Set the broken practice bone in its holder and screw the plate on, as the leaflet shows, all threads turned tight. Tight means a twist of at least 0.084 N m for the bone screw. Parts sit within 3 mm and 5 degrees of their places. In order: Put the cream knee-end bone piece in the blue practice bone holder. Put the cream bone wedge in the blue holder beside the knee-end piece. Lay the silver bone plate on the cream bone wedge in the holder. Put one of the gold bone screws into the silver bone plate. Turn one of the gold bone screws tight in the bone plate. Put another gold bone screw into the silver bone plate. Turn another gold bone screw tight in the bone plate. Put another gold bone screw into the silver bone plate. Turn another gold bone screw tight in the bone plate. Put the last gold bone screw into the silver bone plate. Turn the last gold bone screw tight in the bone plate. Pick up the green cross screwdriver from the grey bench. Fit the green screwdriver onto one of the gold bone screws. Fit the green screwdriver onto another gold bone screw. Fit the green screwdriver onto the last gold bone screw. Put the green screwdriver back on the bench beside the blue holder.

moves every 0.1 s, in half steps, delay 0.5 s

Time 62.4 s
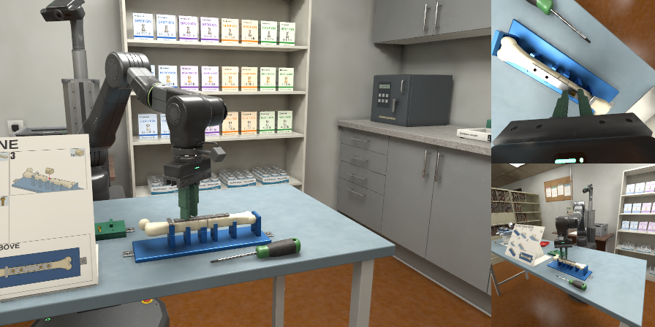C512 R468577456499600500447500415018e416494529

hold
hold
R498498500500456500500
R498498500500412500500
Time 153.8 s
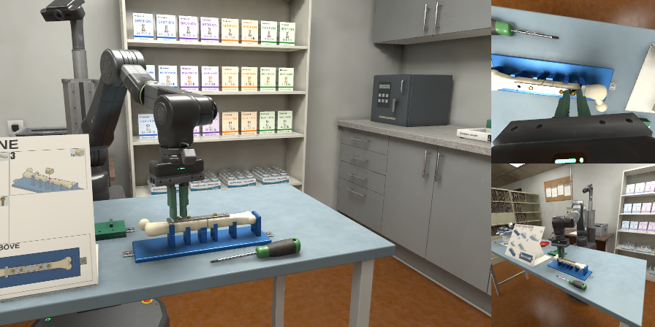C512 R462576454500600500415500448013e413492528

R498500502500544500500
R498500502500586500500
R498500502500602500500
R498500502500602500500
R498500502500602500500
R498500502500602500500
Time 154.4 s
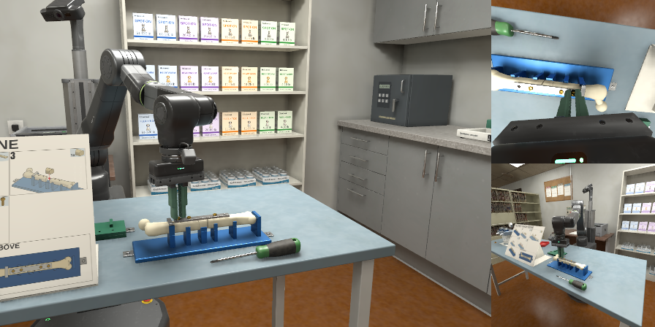C512 R462576454500600500413500451008e413492528

R498500502500604500500
R498500502502604500500
R498500502502602500500
R498500502500602500500
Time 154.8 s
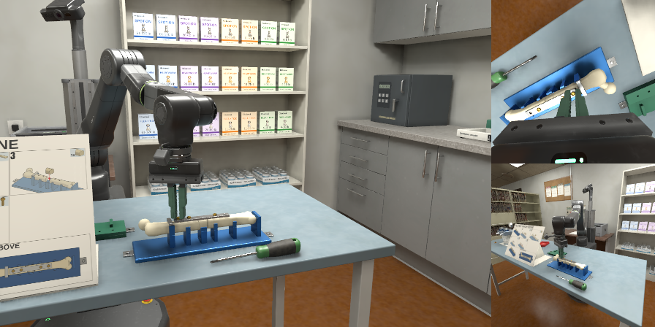C512 R462576454500600500403500525008e413492528

R498500502500604500500
R498500502500604500500
R498500502500602500500
R498500502500602500500
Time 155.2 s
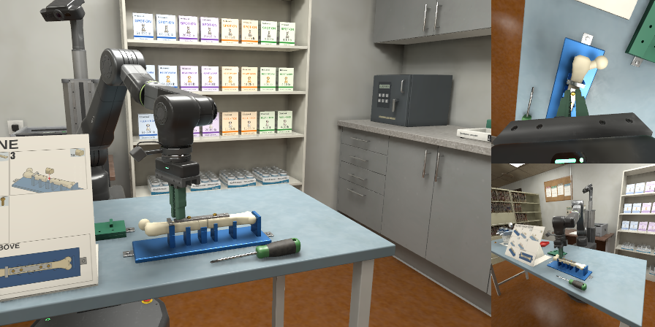C512 R462576454500600500449500586008e413492528

R498500502502604500500
R498500502502604500500
R498500502500602500500
R498500502500602500500
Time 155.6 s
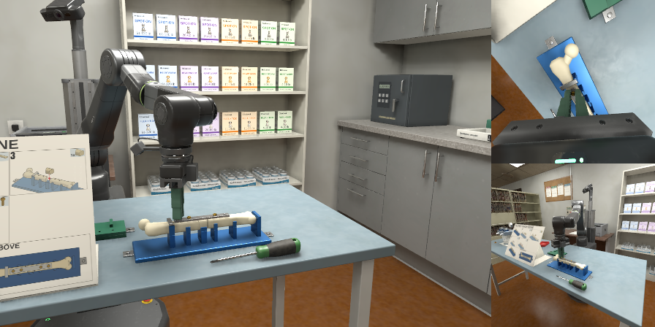C512 R462576454500600500515500599008e413492528

R498500500500604500500
R498500500500604500500
R498500500500602500500
R498500502500602498500
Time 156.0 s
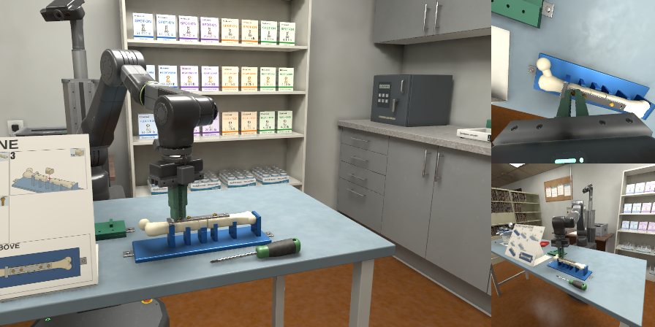C512 R462576454500600500580500559008e413492528

R498500502500604500500
R498500502500604500500
R498498502500602500500
R498498502500602500500
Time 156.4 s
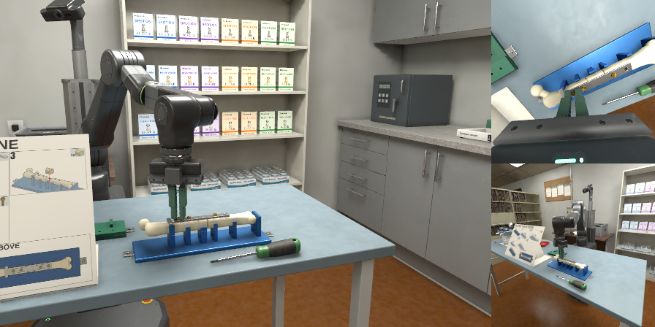C512 R462576454499600500597501476008e413492528

R498500500500604500500
R498500502500604500500
R498500502500602500500
R498498502500594500510
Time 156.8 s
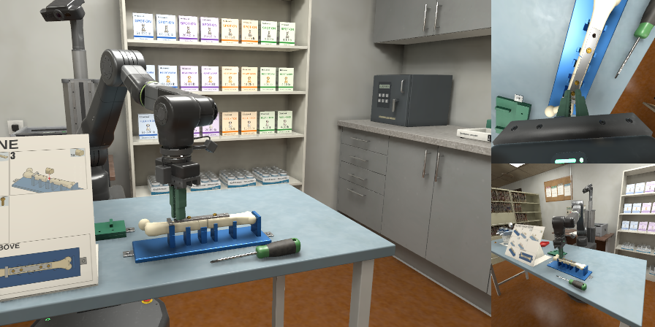C512 R462576454500600500552500415008e413492528

R498498502500560500505
R498498502500522500500
hold
hold
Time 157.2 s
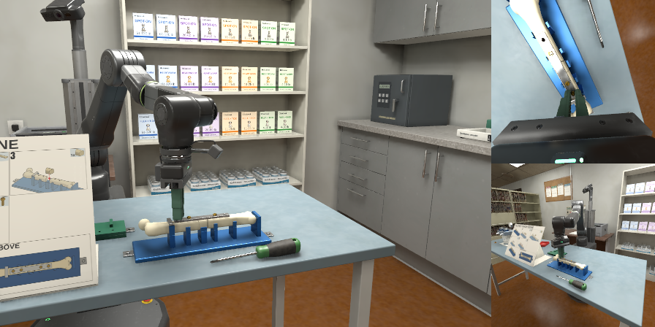C512 R462576454500600500477500403008e413492528

hold
hold
hold
R496498501500460500500
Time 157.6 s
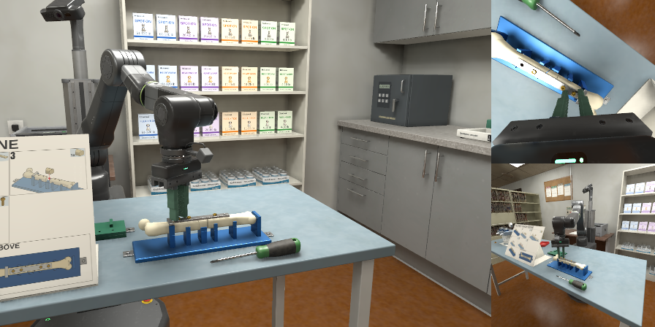C512 R462576454500600500444500417018e413492528

R496498501500418500500
R498498500500404498500
R498498500500404498500
R498498500500404500500
R498498502500404500500
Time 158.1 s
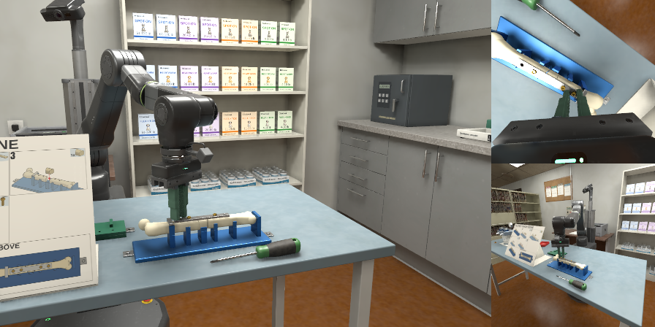C512 R462576454500600500447500415013e413492528

R498500502500402500500
R498498500500402500500
R498498500500404500500
R498498502500404498500
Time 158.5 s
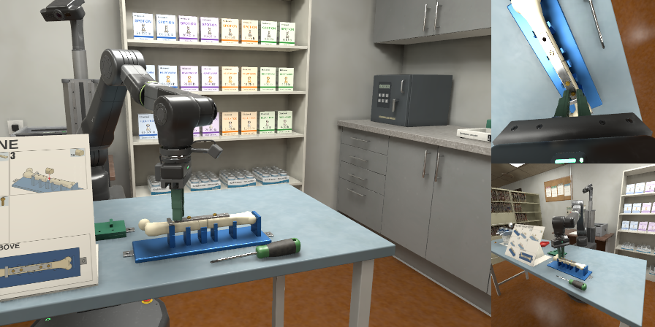C512 R462576454500600500507500400013e413492528

R497498503500404498500
R496498501500404500500
R498498500500404500500
R498498500500404500500
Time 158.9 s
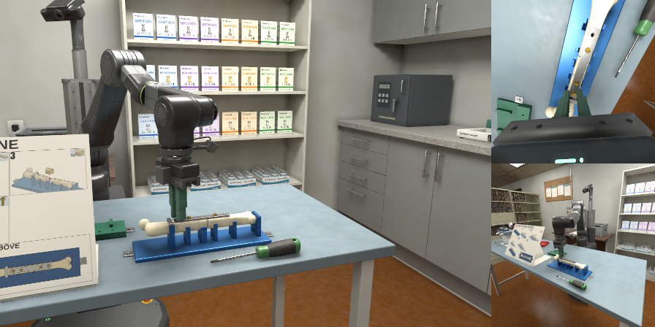C512 R462576454500600500578501438013e413492528

R498498500500402500500
R498498502500410500500
R498498502500444500500
hold
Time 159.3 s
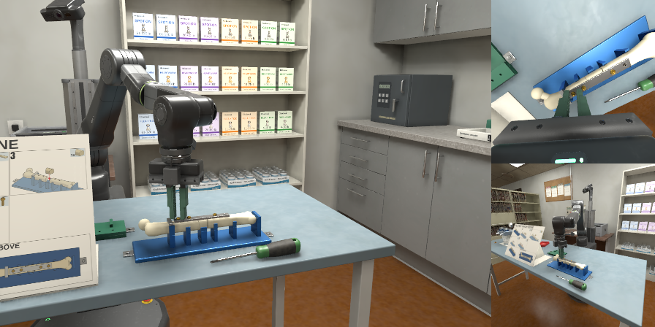C512 R462576454500600500600500506013e413492528

hold
R498498500500500500487
hold
hold
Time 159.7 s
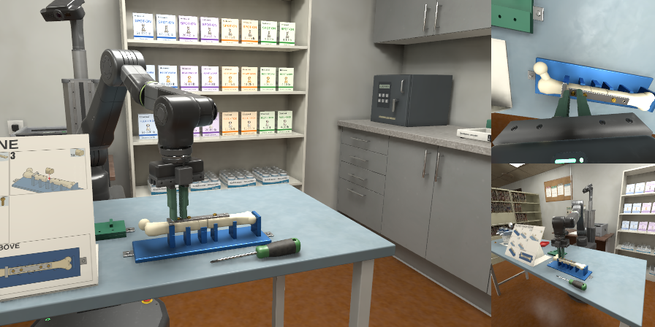C512 R462576454500600500578500563013e413492528

hold
hold
hold
hold
hold
